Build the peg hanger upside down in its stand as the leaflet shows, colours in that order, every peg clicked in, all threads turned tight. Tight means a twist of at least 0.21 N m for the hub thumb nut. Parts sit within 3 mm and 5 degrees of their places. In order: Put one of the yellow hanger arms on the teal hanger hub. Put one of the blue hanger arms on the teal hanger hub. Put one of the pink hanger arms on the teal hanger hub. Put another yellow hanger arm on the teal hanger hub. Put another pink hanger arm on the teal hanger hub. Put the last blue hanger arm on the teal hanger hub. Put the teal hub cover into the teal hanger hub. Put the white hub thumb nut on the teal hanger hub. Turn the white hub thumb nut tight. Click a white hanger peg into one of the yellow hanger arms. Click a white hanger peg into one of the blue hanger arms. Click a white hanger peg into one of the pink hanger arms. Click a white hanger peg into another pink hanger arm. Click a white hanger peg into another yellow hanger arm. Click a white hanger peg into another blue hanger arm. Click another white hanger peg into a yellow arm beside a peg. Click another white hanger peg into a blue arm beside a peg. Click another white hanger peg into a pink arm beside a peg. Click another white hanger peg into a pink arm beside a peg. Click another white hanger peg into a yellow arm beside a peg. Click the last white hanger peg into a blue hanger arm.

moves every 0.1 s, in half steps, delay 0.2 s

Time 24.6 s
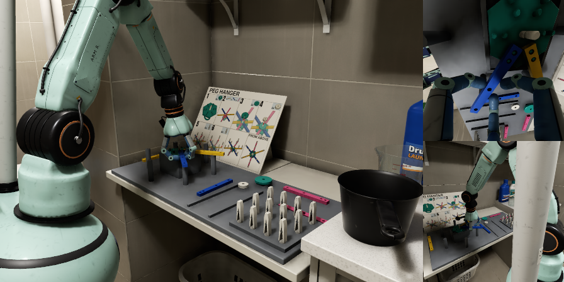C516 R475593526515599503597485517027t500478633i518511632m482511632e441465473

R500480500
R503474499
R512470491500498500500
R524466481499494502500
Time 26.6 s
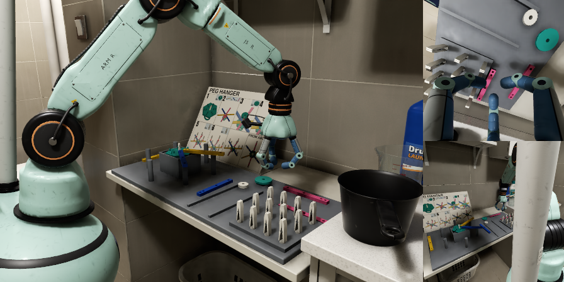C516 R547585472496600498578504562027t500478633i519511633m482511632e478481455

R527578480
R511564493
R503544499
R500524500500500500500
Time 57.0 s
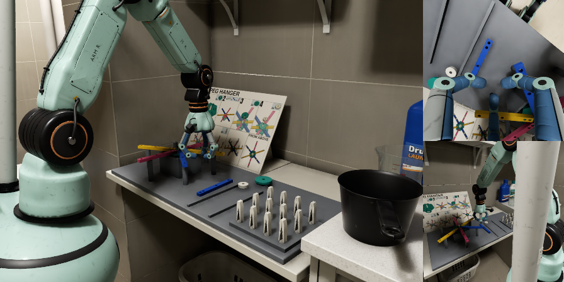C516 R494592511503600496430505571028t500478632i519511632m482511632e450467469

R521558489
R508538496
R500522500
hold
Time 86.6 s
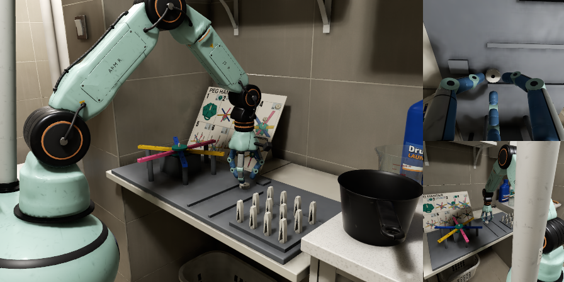C516 R523603507500600500403500476037t500473647i523513646m477513646e469481472

R500524500
R500514500
R501512498m499500501
hold
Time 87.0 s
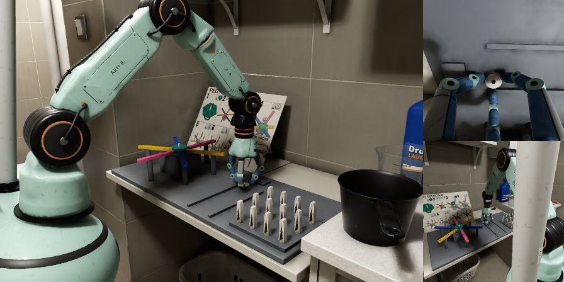C516 R522607507499600501403500476036t500473647i523513646m478513645e471483474

R501510498498500499500m499501502
Rm498501503
hold
R501506498
R501488498m498501503
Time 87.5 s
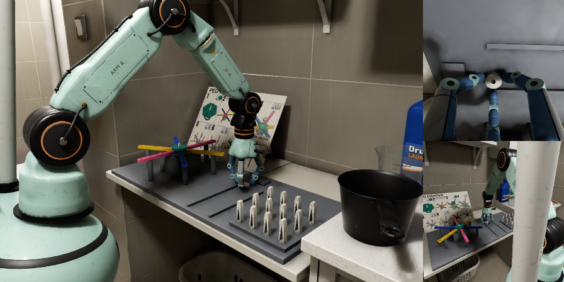C516 R523607507499600501403500476036t500473647i523513646m478513645e471483474

R500470500500500500500
R500460500
R500466500499500497500m501500499
R500486500m501499499
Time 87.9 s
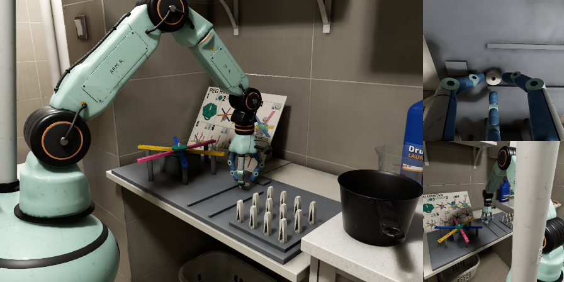C516 R523602507499600501403500476038t500473647i523513646m476514648e469480472

R500502500
R501510498
R500512500
R500508500
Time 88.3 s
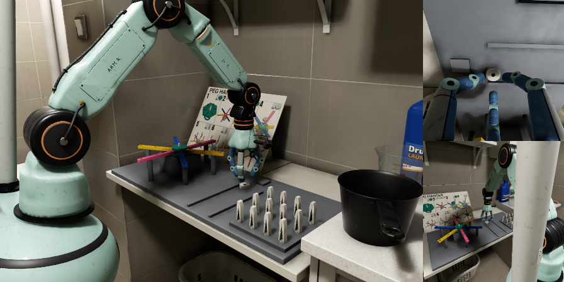C516 R523601507500600500403500476037t500473647i523513646m477513647e468480472

hold
hold
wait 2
R500514500
R500526500
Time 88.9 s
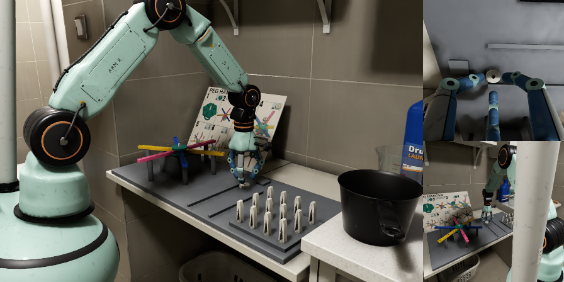C516 R523602507500600500403500476037t500473647i523513646m477513647e469480472

R500528500
R500522500
R500514500
R501512498
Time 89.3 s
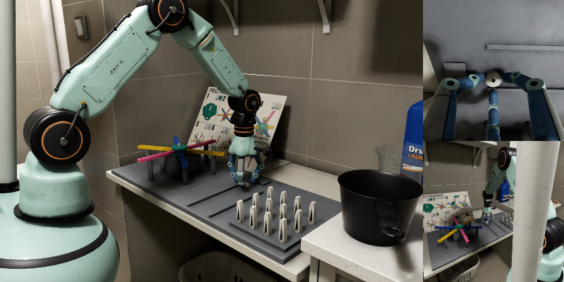C516 R523606507500600500403500476037t500473647i523513646m477513647e471483473

Rm499501501
hold
hold
R501502498498508499500
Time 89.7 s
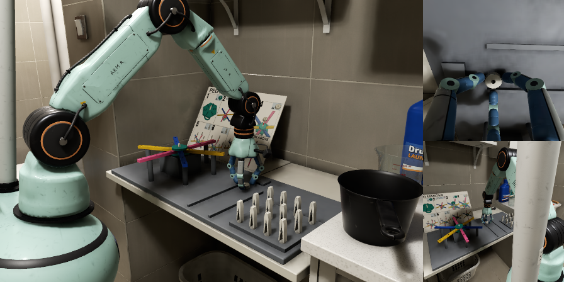C516 R523607507500600501403500476037t500473647i523513646m477513646e471483473

R501494498498522499500
R503492497498552499500
R503494497498584499500
R501498498498598499500
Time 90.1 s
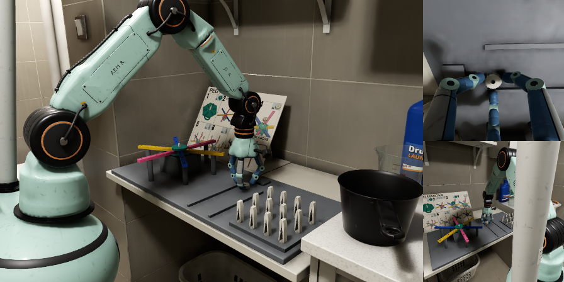C516 R523606507500600501401500488038t500473647i523513646m477514647e471482473

R500502500500598500500
R500508500500572500500
R501510498499544502500
R500510500500520500500
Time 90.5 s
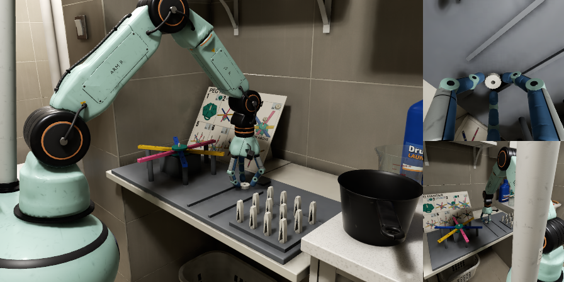C516 R523606506500600500416500554038t500473647i523513646m476514647e471483473

R500510500500506500500
hold
hold
hold
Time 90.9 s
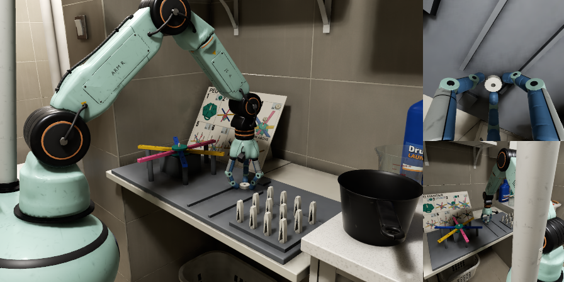C516 R523608506500600500424500565038t500473647i523513646m476514647e472484474

Rt500505500i496498500m505497500
hold
Rt500505500i496498500m505497500
Rt500505500i496498500m505497499
Rt500503500i496498500m501499499
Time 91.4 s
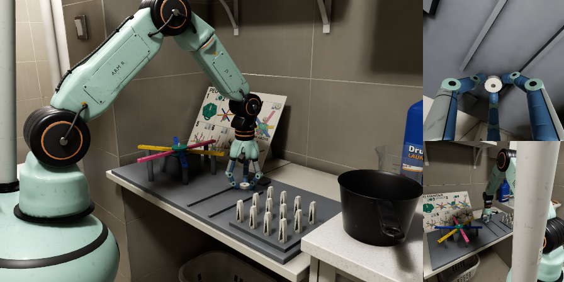C516 R523608506500600500424500565030t500477647i520512646m480512647e472484474

Rt500502499i498499499m504498498
Rt500505498i494496497m508495497
Rt500507497i492495496m510494496
R500496500t500505498i494496497m507495497
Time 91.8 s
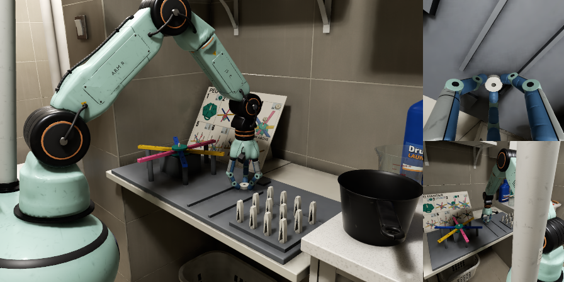C516 R523608506500600500424500565028t500478647i519511647m481511647e472484474

R500490500
R494478504500496500500m506496497
R485468512500488500500
R468444524500474500500
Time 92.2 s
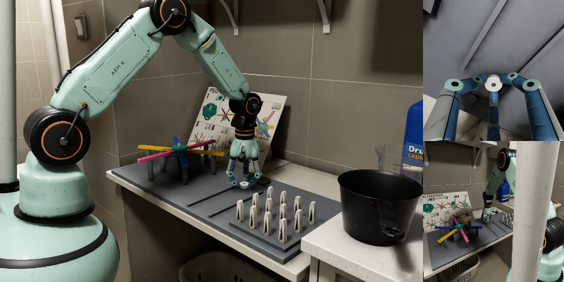C516 R523607506500600500424500565026t500479647i519510646m482510647e470482473

R447414540500456500500
R426400558500438500500
R408404571499424502500t500507497i492496497m508496497
R400430576499416502500i491495496m509495496
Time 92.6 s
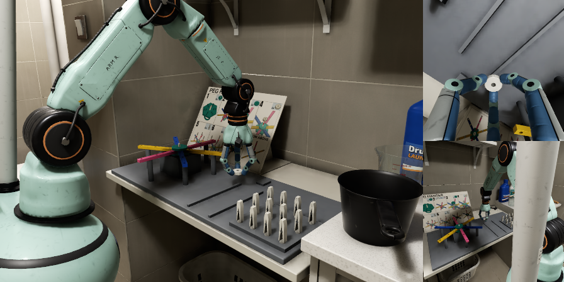C516 R514592513501600500410500543026t500479647i519510646m482510647e459473471

R398462580499414502500t500508497
R396486579499412502500
R396496579501414503500
R405500572501422503500m509494496
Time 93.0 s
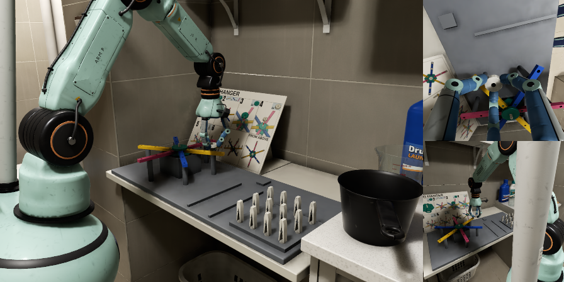C516 R492579530501600499402501482026t500479646i518511646m482511647e447468474

R420502562502432501500
R437504549502446501500
R459504532501464503500
R479508516501482503500
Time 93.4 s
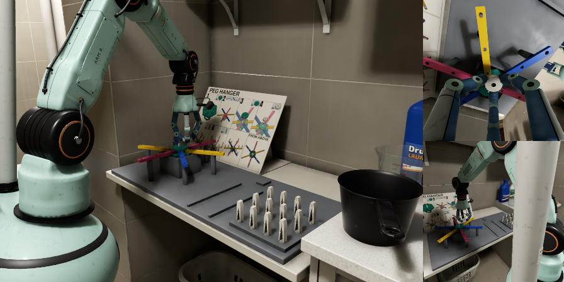C516 R473579545501600500426500432026t500479646i518511646m482511647e442469479

R493510506
R497508501
R500504500500500500500
hold
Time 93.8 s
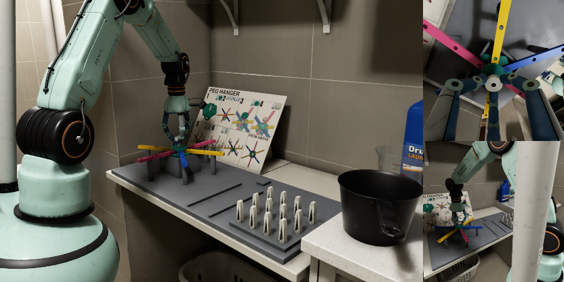C516 R469581548500600500435500424026t500479646i518511646m482511647e441470481

hold
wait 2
R500502500499500497500
R499502502498500493500
R497506503
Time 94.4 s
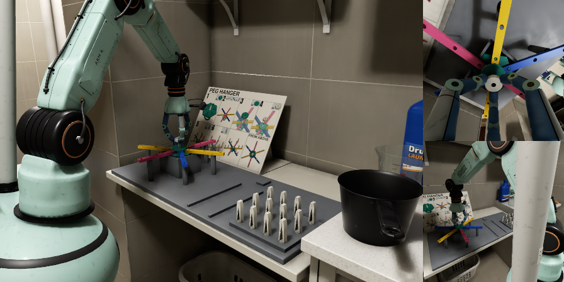C516 R469581548501600500435500424026t500479646i518511646m482511647e441470481

R497508501
R500510500501500498500
R503510499
R500510500
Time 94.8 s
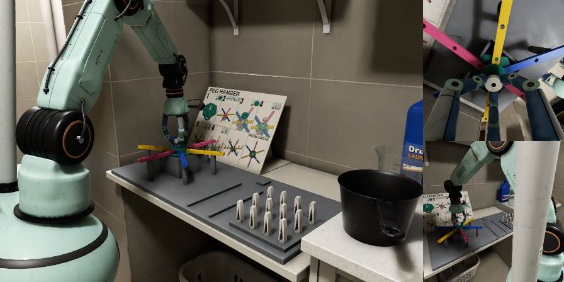C516 R469583548504600499435502424026t500479646i518511646m482511647e441470482

R500510500t500506497i492495496m508496497
R500508500
hold
R500500500t500507497m508495496
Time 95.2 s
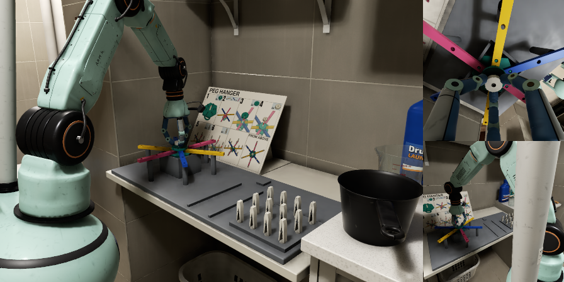C516 R469584548504600500435502424026t500479646i518511646m482511647e441471483

hold
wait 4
R500500500500504500500t500505499i494497498m505497499
R500502500500512500500t500504499i495497498
R500502500500538500500m504497499
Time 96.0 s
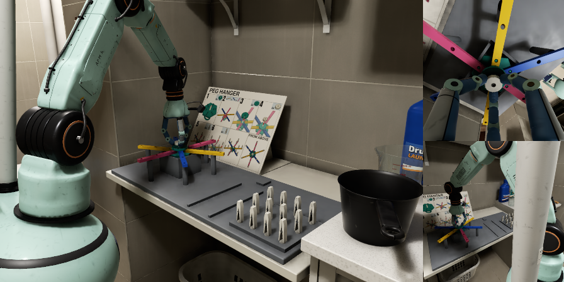C516 R469584548504600499434502425026t500479646i518510646m482511646e441471483

R500502500500566500500m505497498
R501502498498590499500t500505498i494497498m505496498
R501502498497606501500t500506497i493497497m506496497
R500502500500614500500
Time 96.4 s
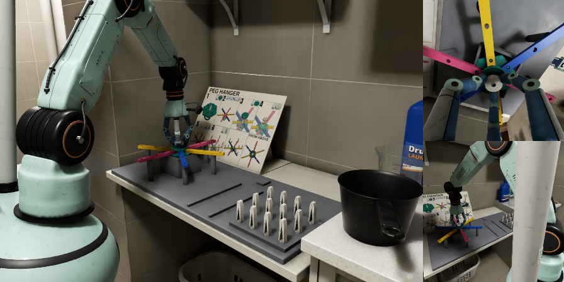C516 R469584548503600498408502460026t500479647i519510646m482511647e441471483

R501502498500612500500
R501502498500612500500t500506498m505496498
R499502497498612499500
R499502497498614499500
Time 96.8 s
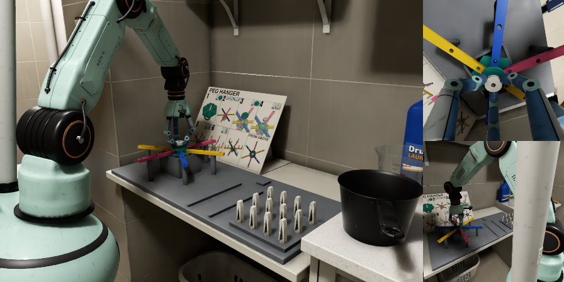C516 R469584548500600497409502542026t500479646i518510646m482511646e442472484

R499502497499612502500
R497502497500610500500
R496502499500612500500
R496502499500612500500
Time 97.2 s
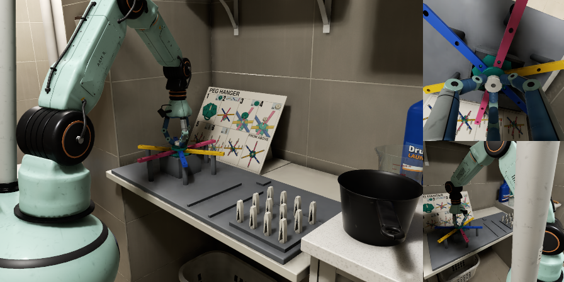C516 R469584548498600498471502596026t500479646i518511646m481511647e443472484

R499502497499612502500
R498502499499610502500
R498502499500610500500
R498502499500612500500
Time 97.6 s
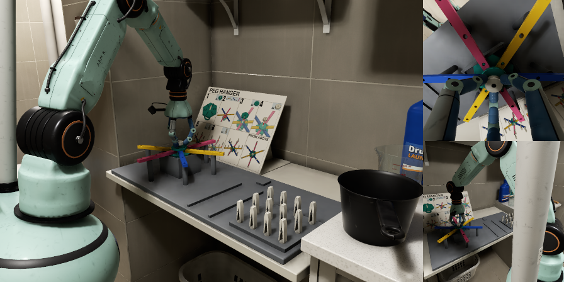C516 R469584548496600500552502585026t500480646i518511646m481511647e443472483

R497502501500612500500t500504498m507495497
R497502501500612500500
R497502501500612500500
R497502501500612500500
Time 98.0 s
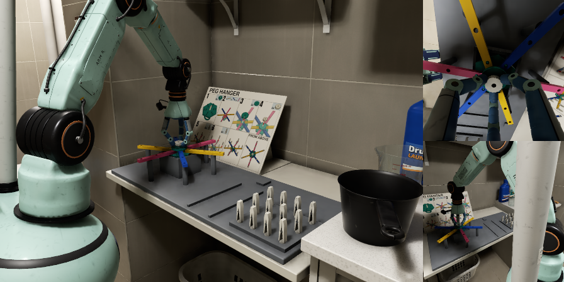C516 R469584548498600503598501518026t500480646i518511646m482511647e442471482

R497502501500612500500
R499502502500610500500
R499502502500610500500
R499502502500610500500
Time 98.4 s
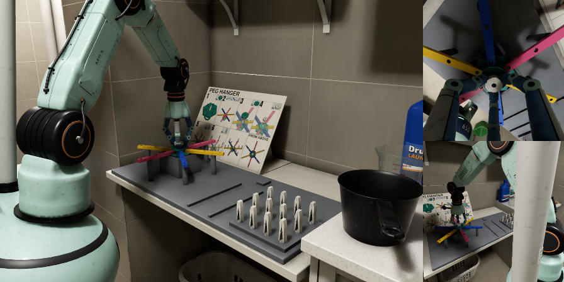C516 R469585548501600503579502438026t500479646i519511646m482511646e442470481

R499502502500610500500
R501502503500598500500
R501502503501580498500
R501502503501546498500
